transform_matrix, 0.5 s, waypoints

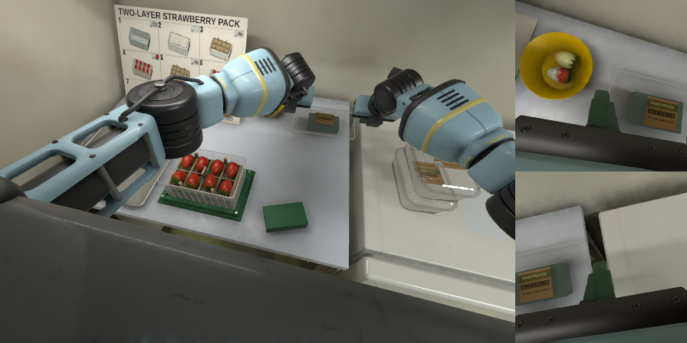R 739 -177 51, 53 0 -85, 3 -100 1, 0. L 732 53 58, 52 3 -85, 5 -100 0, 0. Base. Head 14 55. Camera 147 17 520, 56 14 -82, 24 -97 0
right matrix: 0.845 0.030 0.534 0.739 0.033 -0.999 0.004 -0.177 0.534 0.014 -0.846 0.051; gripper: 0.000
left matrix: 0.850 0.051 0.525 0.732 0.043 -0.999 0.027 0.053 0.525 -0.001 -0.851 0.058; gripper: 0.000
base: 0.000 0.000 0.000
head: 0.244 0.959

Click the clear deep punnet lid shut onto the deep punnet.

right matrix: 0.844 0.033 0.535 0.740 0.035 -0.999 0.005 -0.170 0.535 0.014 -0.845 0.028
left matrix: 0.850 0.042 0.525 0.732 0.035 -0.999 0.023 0.050 0.525 -0.001 -0.851 0.023
